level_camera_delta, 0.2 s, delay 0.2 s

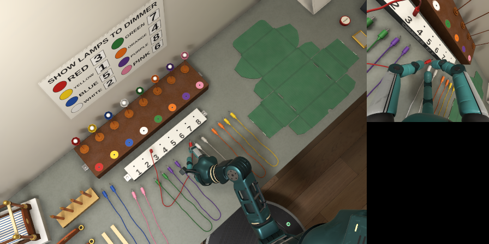R 30 1347 292, -38 71 59, 62 -27 73, 20, tips 0 -18 152, 16 9 153, -16 9 153. Base. Camera 2211, 0 96 30, 100 0 0

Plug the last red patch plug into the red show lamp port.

R521529496515487498501t500500500i500500500m500500500
